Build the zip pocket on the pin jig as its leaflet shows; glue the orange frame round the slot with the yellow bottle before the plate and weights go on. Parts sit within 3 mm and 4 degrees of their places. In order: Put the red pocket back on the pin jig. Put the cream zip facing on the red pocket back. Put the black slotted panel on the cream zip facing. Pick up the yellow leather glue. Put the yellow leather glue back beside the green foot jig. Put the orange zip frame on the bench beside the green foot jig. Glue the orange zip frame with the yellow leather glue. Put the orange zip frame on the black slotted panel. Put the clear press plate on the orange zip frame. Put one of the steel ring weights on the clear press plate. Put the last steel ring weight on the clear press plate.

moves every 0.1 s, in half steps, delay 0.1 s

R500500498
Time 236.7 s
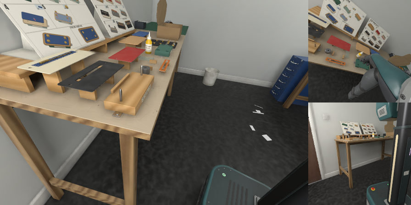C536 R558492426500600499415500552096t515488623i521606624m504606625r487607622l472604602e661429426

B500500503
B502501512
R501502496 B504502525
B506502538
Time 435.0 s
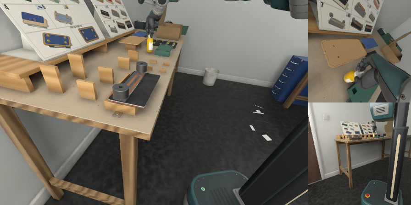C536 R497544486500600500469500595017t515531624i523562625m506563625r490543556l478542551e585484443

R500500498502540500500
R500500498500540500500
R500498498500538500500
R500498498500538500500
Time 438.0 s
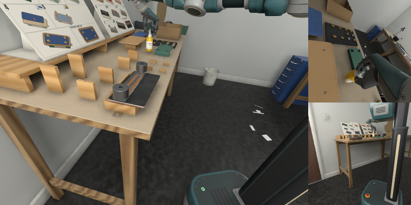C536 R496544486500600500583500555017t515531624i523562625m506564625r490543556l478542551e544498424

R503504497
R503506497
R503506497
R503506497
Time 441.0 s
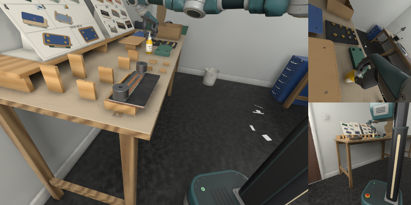C536 R496548486500600500583500555017t514531624i523562625m506564625r490543556l478542551e543500423

Rt500499500
Rt500499500i500502500m500502500
Rt500498500i500503500m500502500
Rt500495500i500506500m500505500r500499501l500500501
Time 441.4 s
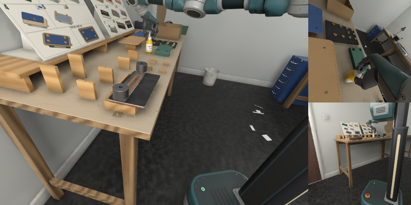C536 R496548486500600500583500555021t514529624i524564625m506566625r490543556l478542551e543500423

Rt500489500i500511500m500510500r500498503l501498503
Rt501490500m500509500r500497504l501498505
Rr500498506l500499503
Rr500499504l500500502
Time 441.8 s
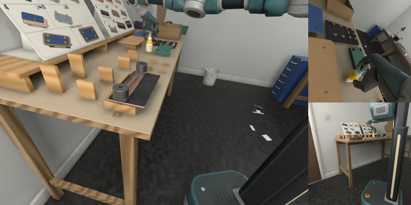C536 R496548486500600500583500555041t515519624i524575625m506575625r490541560l479540555e543500423

Ri500501500l500500502
Rr500500502
R503500497500496500500r500500502
R503500497500488500500r500500502l500500502
R504502499498478500500r500500502
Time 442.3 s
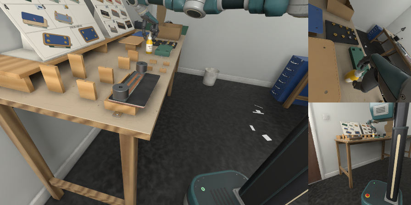C536 R496548486500600500583500556044t515517624i524576625m506576625r490540564l478540557e544500423

R504502499498470500500
R504502499498466502500l501500501
R505500497500464502500
R505500497500462500500
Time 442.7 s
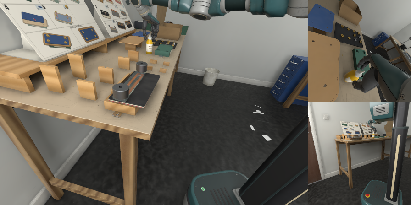C536 R496548486500600500571500571044t515517624i524576625m506576625r490540566l478540559e553502430

R503500497498462500500
R502500500498462500500
R502500500500462500500
R504502499500462500500
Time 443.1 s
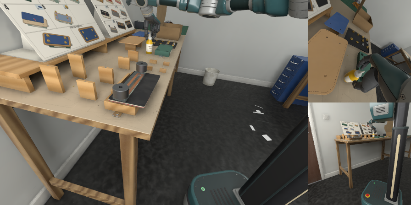C536 R497548486500600500549500587044t515517624i524576625m506576625r490540566l479540559e563500436

R504502499498462500500
R504500499498464500500
R502500500500466500500
R502500500500472500500
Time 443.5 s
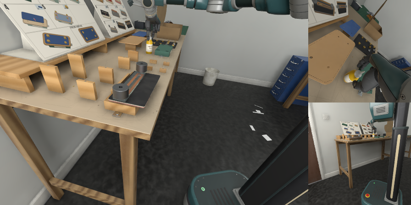C536 R497548486500600499523501597044t515517624i524576625m506576625r490540566l479540559e572496440

R502500498500480502500
R503500497500490502500
hold
hold
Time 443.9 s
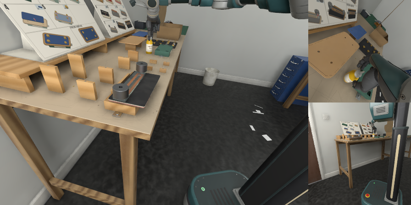C536 R497548486500600500508500600044t515517624i524576625m506576625r490540566l479540559e576492441

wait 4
R500500500
hold
hold
hold
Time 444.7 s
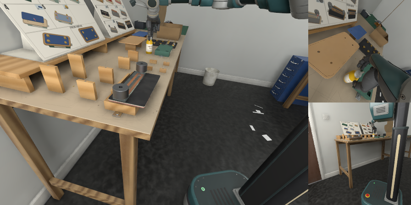C536 R497548486500600500508500600044t515517624i524576625m506576625r490540566l479540559e576492441

R500498498t500505500i500495500m500495500
R499496496
R499494496t500501500i500501500m501500500
R499494496t500505500i500499500m500498500r500500499
Rt500501500m500499500r500500501
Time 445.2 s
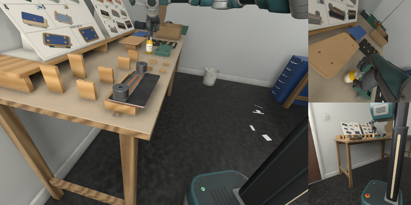C536 R496547486500600500508500600038t515521624i524574625m506573625r490540566l479540559e576492441

Rt500502500r499500500
Rt500506499i500495500m500495499r500501498l500500498
Rt500499500i500499500m501500500r500501500l500499500
Rt500500501i500498500m500498500r500500501
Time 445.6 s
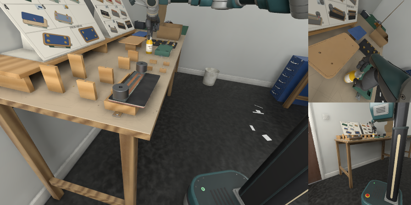C536 R496546486500600500508500600029t515525624i524570625m506569625r490540565l479540558e575493441

Rt500502500i500496500m500496500
Rt500504500
Rt500505500i500495500m500495500
Rt500504500i500495500m500496500
Rt500504500m500496500
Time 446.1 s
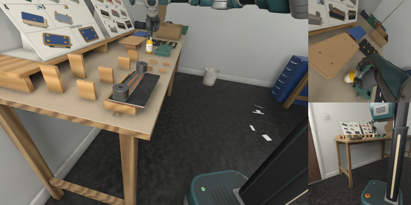C536 R496546486500600500508500600023t515528624i524565625m506565625r490540566l479539559e575493441

Rt500501500i500500499m500499500
Rt500505499i500499500m500498499r500500499
Rt500510497i499497499m500496498r500500497l501501498
Rt501512496i499495499m500494497
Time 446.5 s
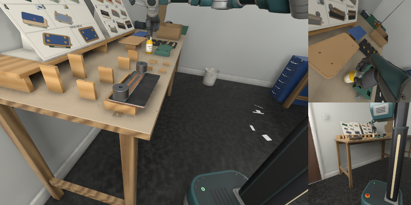C536 R496546486500600500508500600019t515529624i524563625m506564625r490540566l479539559e575493441

Rr500500497l501500497
Rt500509498m500493498r500500497l501500497
Rt500507498i500497499m500494498
Rr500500497l500500498
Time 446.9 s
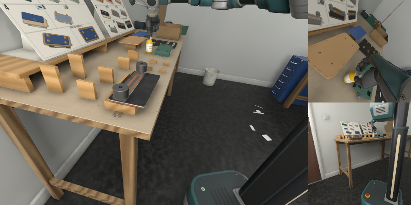C536 R496547486500600500508500600017t516531624i523562625m507564625r490540562l479539556e575493441

Rr500500497l500500498
Rt500508498l500500498
R502494498500502500500r500501497l500501498
R502490498500506500500
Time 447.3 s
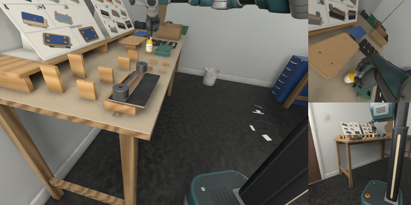C536 R496547486500600500508500600017t516530624i524561625m507564625r490540559l479539553e575493441

R502492498500518500500
R502498498500528500500r500501499l500501499
R500502498500534500500
R502502498502538500500
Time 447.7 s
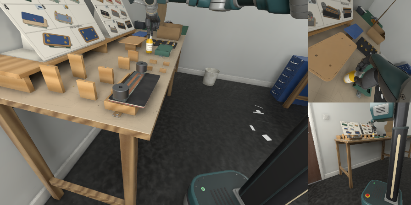C536 R496545485500600499520501598017t516530624i524561625m507564625r490541557l478540552e572495440

R502500498502540500500r499501499l500501499
R502500498502540500500
R500502498502540500500
R502502498502540500500
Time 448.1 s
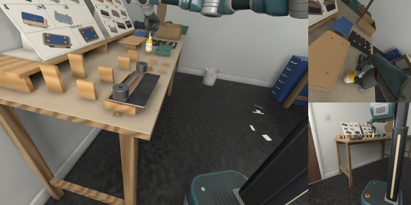C536 R496546486500600500546500589017t516530624i524561625m507564625r490542556l478542551e563501436

R502502498500540500500
R502502498500540500500
R500504498502538500500
R502504498502534500500
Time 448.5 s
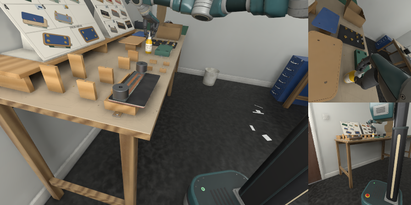C536 R496547486500600499570500572017t516530624i524561625m507564625r490542556l478542551e552503429

R502502500502528500500
R504502499502518500500
R503504497500508500500
R503508497
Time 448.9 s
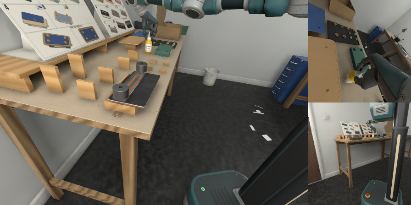C536 R495548486501600500583500556017t516530624i524561625m507564625r490542556l478542551e542500422

R503508497
Rt500510498m499494498r500501500
Rt500511497i499497499m499493498
Rt500512497
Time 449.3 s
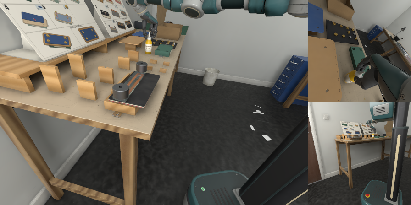C536 R496548486500600500583500555017t516530624i524561624m507563625r490542556l478542551e541500421

hold
hold
R502500498t500511497
hold
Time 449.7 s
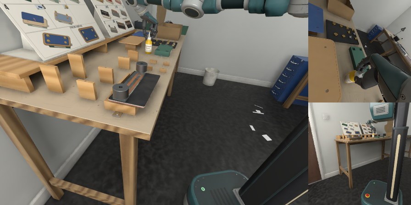C536 R496548486501600500583500555016t516531624i523561624m506563625r490543556l478542551e541500421

hold
R503502497
R503500497
hold
hold
